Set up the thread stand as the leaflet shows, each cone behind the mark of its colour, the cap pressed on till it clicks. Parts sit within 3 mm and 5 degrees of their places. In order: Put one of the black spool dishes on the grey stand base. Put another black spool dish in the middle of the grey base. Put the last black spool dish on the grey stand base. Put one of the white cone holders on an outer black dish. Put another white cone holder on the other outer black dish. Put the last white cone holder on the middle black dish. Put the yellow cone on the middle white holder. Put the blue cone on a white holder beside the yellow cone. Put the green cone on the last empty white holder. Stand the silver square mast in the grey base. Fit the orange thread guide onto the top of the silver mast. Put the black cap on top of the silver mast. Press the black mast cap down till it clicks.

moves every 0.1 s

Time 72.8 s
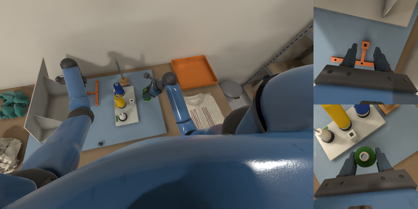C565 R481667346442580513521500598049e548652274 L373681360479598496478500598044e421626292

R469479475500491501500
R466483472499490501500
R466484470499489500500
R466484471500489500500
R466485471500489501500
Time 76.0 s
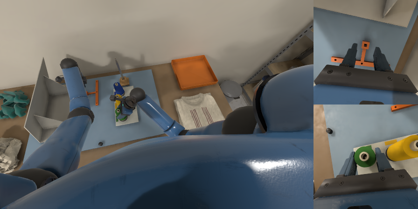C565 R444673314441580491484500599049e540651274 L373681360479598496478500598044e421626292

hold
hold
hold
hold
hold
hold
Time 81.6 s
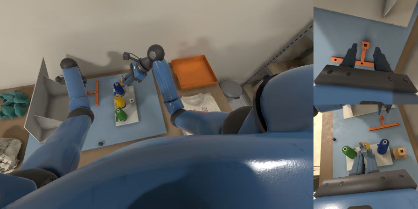C565 R458635343430569485479499598011e533644299 L373681360479598496478500598044e421626292

R503512497
R501505501499500500500
hold
hold
R501504501
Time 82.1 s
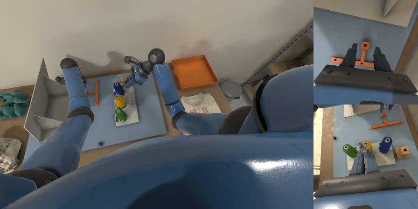C565 R459638341430569484478500598011e535645296 L373681360479598496478500598044e422626292

R501507501
R501508501
R501508501
R501510502
R501511502
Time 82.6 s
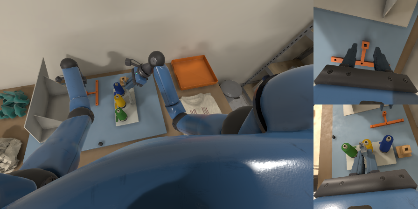C565 R459641341430569484478500598011e536646295 L373681360479598496478500598044e422626292

R501513501
R501515501
R501514501
R501511502
R501509502
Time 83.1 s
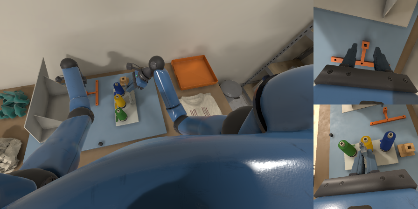C565 R459648341430569484478500598011e537647292 L373681360479598496478500598044e421626292

R501507502
hold
hold
R500503501500500500527
hold
hold
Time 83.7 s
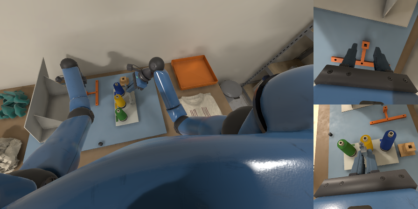C565 R459649341430569485478500598011e537647291 L373681360479598496478500598044e421626292

hold
hold
R501501502
hold
hold
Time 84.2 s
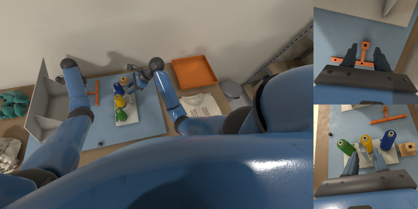C565 R459649341430569484478500598038e537647291 L373681360479598496478500598044e421626292

hold
hold
R507496503 L500508502
R514491505500501499500 L498515501
R522489506500504498500 L498522501
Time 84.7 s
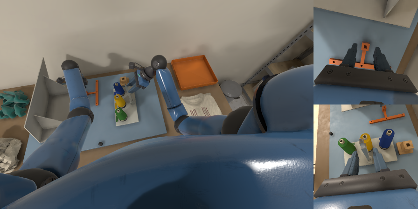C565 R463646342430570486480500598038e538647292 L372685360479598496478500598044e421626292

R527490506500507497500 L498526501499500499500
R526500503500508496500 L499522501
R523513501500508496500 L499515501500500500466
R523524498500508496500 L500509501
R524529497500509496500 L500505501
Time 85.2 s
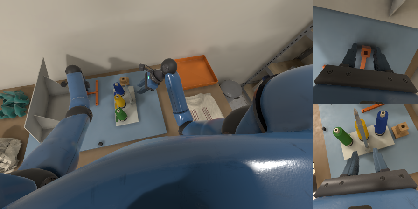C565 R477651342434575497495500600038e544650286 L372693359480598495478501598044e420624293

R518527498500508497500 L500503502
R510521500500505498500 L500502502
R505513501
R502506502500501499500
hold
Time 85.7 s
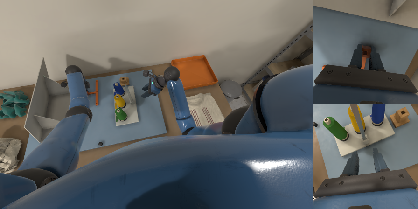C565 R481658342436577502503500600038e547652278 L372693359480598495478500598021e420624293

hold
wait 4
L500503502
hold
hold
R504493502 L501494503
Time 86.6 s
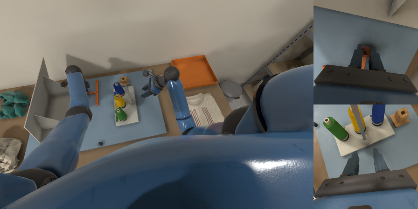C565 R481658342436577502502500600038e547652278 L371693360480598495478500598021e420624294

R510485503500502500500 L504484504500498500500
R524483504500506500500 L513476508500490500500
R539485505500510500500 L522473512500481500500
R548490507500513500500 L526473514500476500500
R552495508500515501500 L528476515499475500500
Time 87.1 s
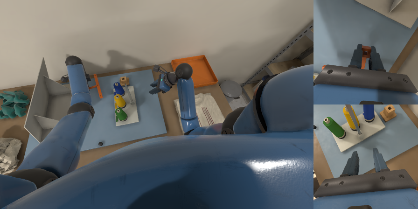C565 R496649344437577511516499599038e550652276 L380680364482598491455500589021e423622297

R554499508500516501500 L528480515499474500500
R554500508500517500500 L527482514500474500500
R554501508500518499500 L527484513500474500500
R554503508500518499500 L526485513500474500500
R555505508500518500500 L526485514500474500500
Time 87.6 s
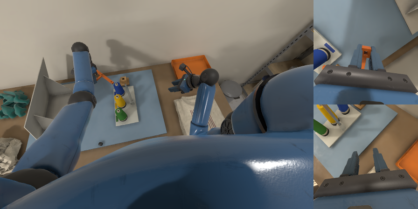C565 R525648347443576531547499588038e553653268 L394670370488598483418500557021e427613306

R555506508500518500500 L527486514500474499500
R555508508499517499500 L526487513500474499500
R554510507499515499500 L526487513500474500500
R551514507499514499500 L526488514500473500500
R546517506499512499500 L526488513500473500500
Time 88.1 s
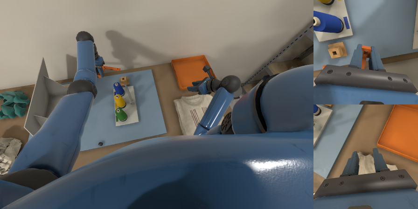C565 R554652350455576546571500570038e553653266 L409661376498598479400500510021e431603313

R533519505499509500500 L526489513500474500500
R519518504500506500500 L526490513500474500500
R509512503500503499500 L526489513500474500500
R503506502 L527490512500474500500
L527490512501474500500
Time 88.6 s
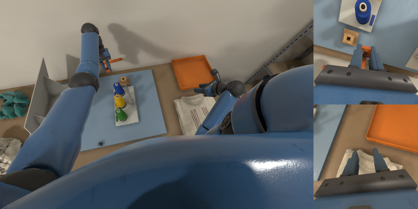C565 R564658352460577550578500563038e553653265 L423654382508598481408499460021e435597316

L528490512500474500500
L528491511500474499500
R501502501 L529491511500474499500
L530491510500474500500
L530490510500474500500
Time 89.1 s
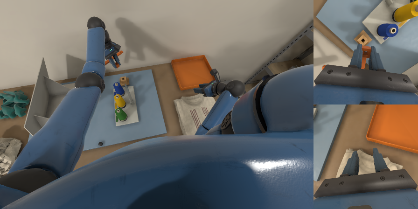C565 R564658351460577550578500563038e553653265 L439648386516598488438500421021e440599317

L531491509500474500500
L532491508500474500500
L533491507500474500500
L534491507500474500500
L536491506499474500500
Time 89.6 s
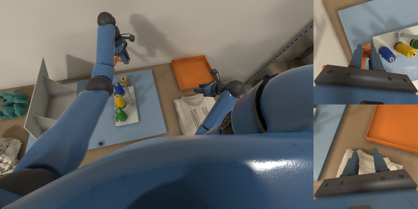C565 R564658351460577550578500563038e553653265 L457641389520598497484500401021e448603315

L538490505500474499500
L541488504500477500500
L543487502500481500500
L547486499500489500500
L549485497
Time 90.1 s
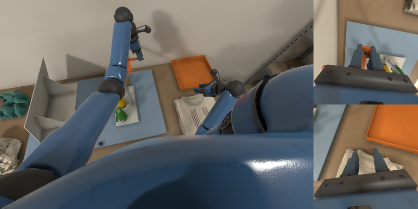C565 R564658351460577550578500563038e553653265 L480634389520598505521500402021e460604314

L550484495
L550484494
L550485493
L549484492
L549485490
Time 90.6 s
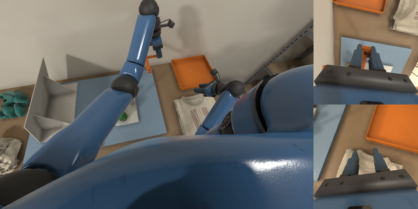C565 R564658351460577550578500563038e553653265 L507624384520598505522500402021e475598313

L550485490
L547488490
L543491491
L532499493
L521505497
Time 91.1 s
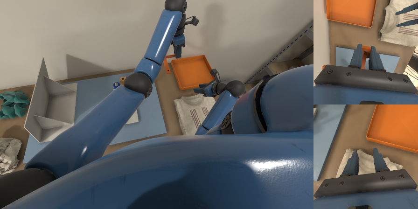C565 R564658352460577550578500563038e552653265 L530618377520598505521501402021e487592311

L511506500
L504503503
hold
hold
hold
hold
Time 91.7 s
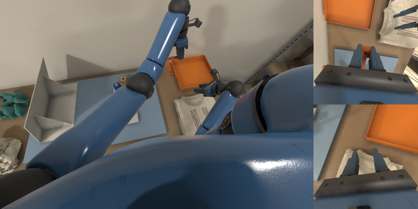C565 R564658351460577550578500563038e553653265 L532619376520598505521500402021e489592310

L502501504
hold
L503501504
L503502504
hold
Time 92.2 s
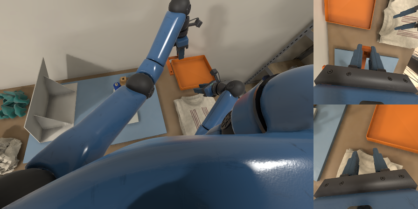C565 R564658351460577550578500563038e553653265 L533619377520598505521500402021e489591310

hold
B499502500
B499509500
L501501503 B498518500
B497527500
B495535500
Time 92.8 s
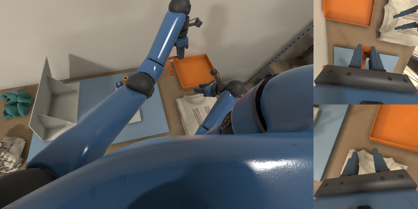C565 R563658351459577550578500563038e549653264 L532619376520598504521500402021e486591309

B494543500
B494547499
L496498497 B494552499
B493557500
B492560500
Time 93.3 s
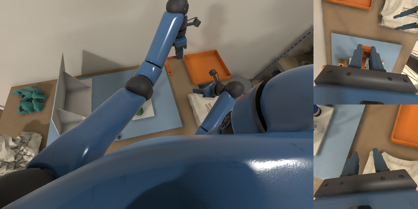C566 R560658348459577550578500563038e547652259 L529619374520598504521500402021e483594306

L497498498 B492560500
B492559500
B493556500
B494553500
B494547500
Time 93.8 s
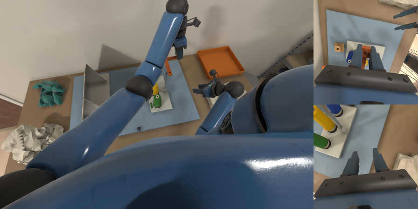C566 R561658348460577550578500563038e546652258 L530619374520598504521500402021e482594305

B495541500
B496534500
B497526500
B497517500
B499508500
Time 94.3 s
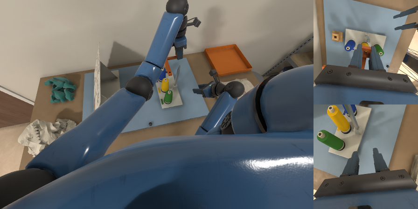C565 R561658349460577550578500563038e549652260 L530619374520598505521500402021e485594306

hold
hold
hold
hold
hold
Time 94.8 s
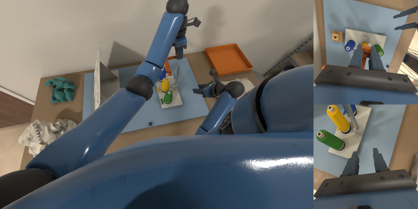C566 R561658348460577550578500563038e548652259 L529619374520598504521500402021e484594306

hold
hold
hold
L501499500
L500500499
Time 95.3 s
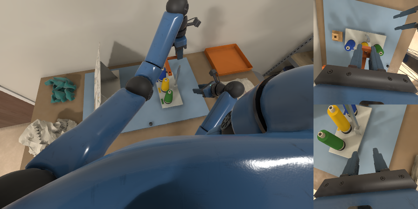C565 R561658348460577550578500563038e548652260 L530619374520598505521500402021e484594306

L499509497
L499519496
L499521497
L499518499
L500510500
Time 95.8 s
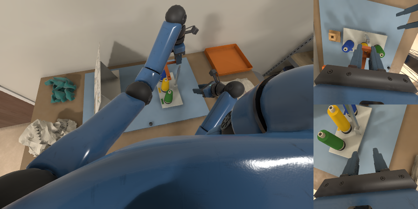C565 R561658348460577550578500563038e548652260 L529627373520598505521500402021e484599304

hold
hold
hold
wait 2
L499498498
L498497497
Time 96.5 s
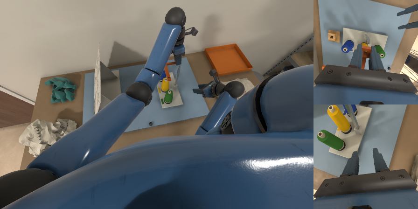C565 R561658348460577550578500563038e548652260 L529628372520598505521500402021e483600304

hold
hold
hold
L505501500
L509503499499499500500
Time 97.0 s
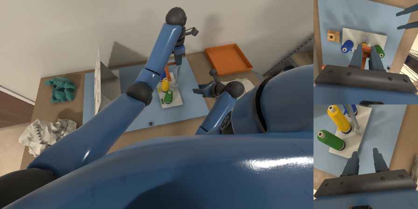C565 R561658348460577550578500563038e548652260 L530628372520598504522500402021e484600304

L511503499
L511503499
L507504499
L502504500
L499505500
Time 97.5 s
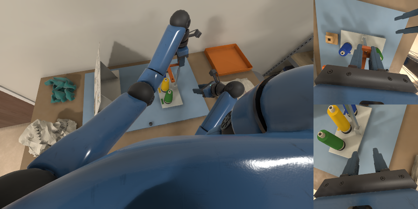C565 R561658348460577550578500563038e548652260 L534630372520598504522499403021e486599303

L499506500
L500506500
L500506500499500500500
L500507499
L500508500
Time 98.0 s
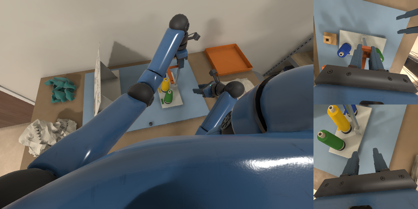C565 R561658348460577550578500563038e548652260 L534634372520598503522498403021e485600303

L500509500
L499508500
L499507500
L500507500
L500506499
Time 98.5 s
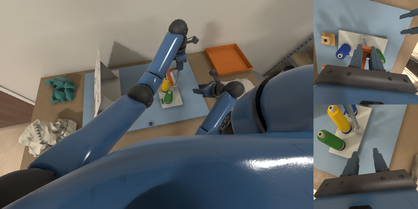C565 R561658348460577550578500563038e548652260 L534638372520598503522498403021e485601302

L500504499
hold
hold
L500501500500500500517
hold
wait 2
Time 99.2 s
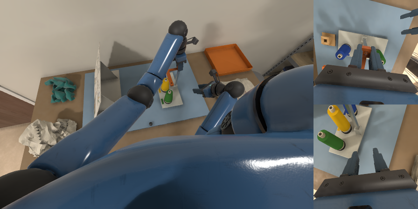C565 R561658349460577550578500563038e548652260 L534639372520598503522499403021e485602302

hold
hold
hold
hold
L495490498
L489482497501500499500
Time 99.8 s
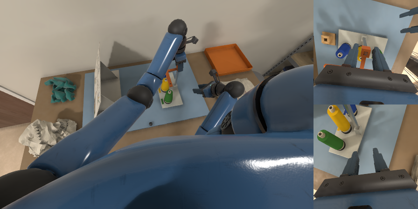C565 R561658348460577550578500563038e548652260 L532637371521598504522499403038e484602302

L485481497502499497500
L482484497503498496500
L477489496507496493500
L472494493510496491506
L463503488509496491500
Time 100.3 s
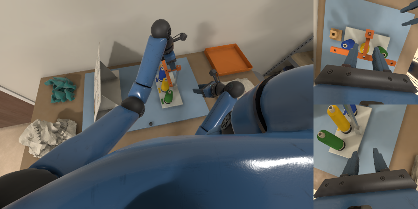C566 R561658348460577550578500563038e548652260 L521631369530594515527507404038e475615297

L457511484507495491500
L457519480504495493500
L459524477501496494500
L463527474499497495500
L467528470497497496500
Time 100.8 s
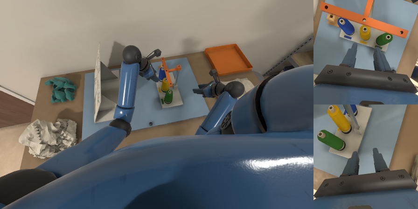C565 R561658348460577550578500563038e548652260 L497642356541588524537508407044e459636280

L473529465496497496500
L478529461496498496500
L483528457497498496500
L489527455497498496500
L495526454499497495500
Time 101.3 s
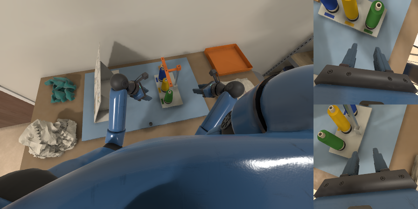C565 R561658348460577550578500563038e548652260 L488658333547585522542500409044e450649256

L499525455502496494500
L503524454503496494500
L505524454503497495500
L506525457502497495500
L507526462502497495500
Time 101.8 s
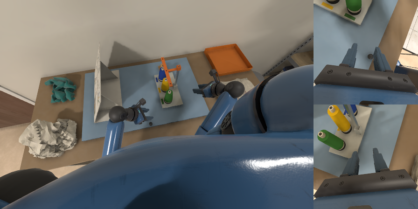C565 R561658349460577550578500563038e548652260 L490672308554579529548500412044e444652220

L505523474502498497500
L503519485501499498500
L501511494
hold
hold
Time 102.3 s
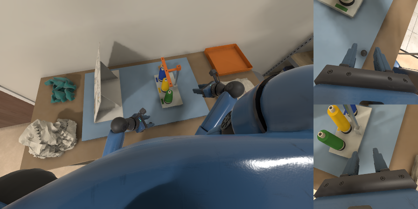C565 R561658348460577550578500563038e548652260 L491678302556577532549500413044e440649207

hold
L502506500500499500500
L503513501
L502520501
L502524502
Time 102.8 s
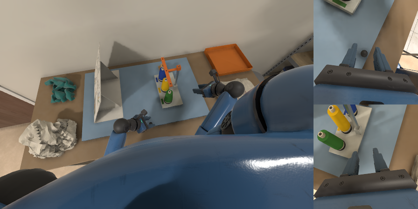C565 R561658348460577550578500563038e548652260 L492685303556577532550500413044e440649207

L502521501
L501514501501500500466
L500508500
L500503500
L500501500
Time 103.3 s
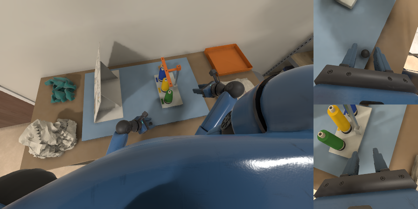C565 R561658349460577550578500563038e548652260 L493691303556576533550500413044e439649207

hold
hold
hold
hold
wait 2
L500490500
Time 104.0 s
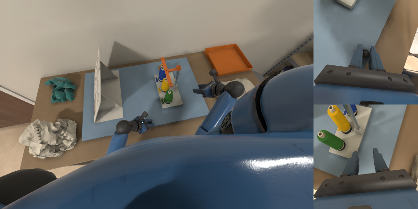C565 R561658348460577550578500563038e548652260 L493691303556577533550500413021e439649207

L501479500
L501467501
L502457504
L504451508
L506450512
